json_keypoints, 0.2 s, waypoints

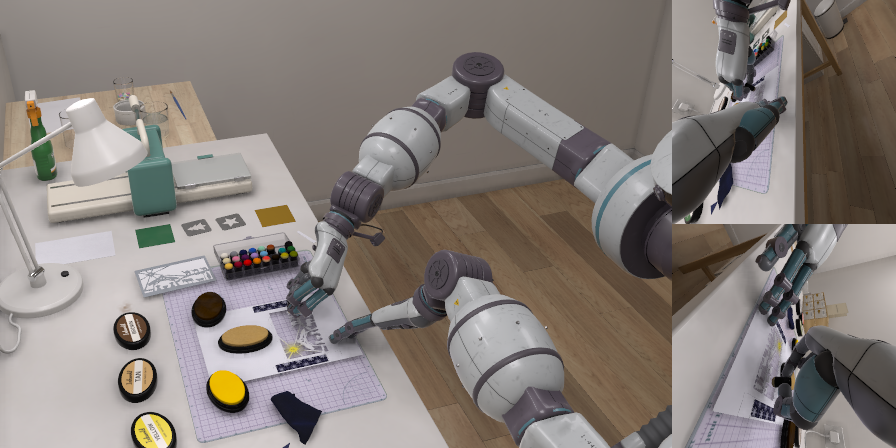R 797 -326 36, 70 -13 -70, 25 96 8, 4, tips 24 39 133, 27 71 136, 9 55 79. L 658 -120 5, 17 22 -96, -51 85 11, 34, tips 72 -128 92, 38 -177 120, 6 -189 126. Camera 1092 878 1000, -26 -80 -53, -95 31 0
{"right": {"points": [712.7, -311.0, 120.5, 793.9, -337.9, 35.5, 799.9, -314.9, 37.3], "thumb": [24.1, 38.9, 133.3], "index": [27.5, 71.1, 135.7], "middle": [8.6, 55.2, 78.6]}, "left": {"points": [638.2, -146.6, 120.8, 644.4, -96.6, 8.5, 672.1, -143.2, 2.5], "thumb": [72.1, -128.0, 91.6], "index": [37.8, -176.5, 119.9], "middle": [6.4, -189.2, 125.8]}}

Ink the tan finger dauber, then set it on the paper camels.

{"right": {"points": [712.8, -311.2, 111.8, 794.2, -336.3, 26.6, 799.2, -317.0, 28.1], "thumb": [24.9, 44.4, 131.4], "index": [28.3, 65.4, 133.2], "middle": [8.6, 55.2, 78.5]}, "left": {"points": [639.4, -147.9, 117.5, 644.9, -96.3, 6.2, 671.4, -141.1, -0.9], "thumb": [72.2, -127.9, 91.7], "index": [39.4, -173.9, 122.8], "middle": [7.4, -186.2, 128.8]}}
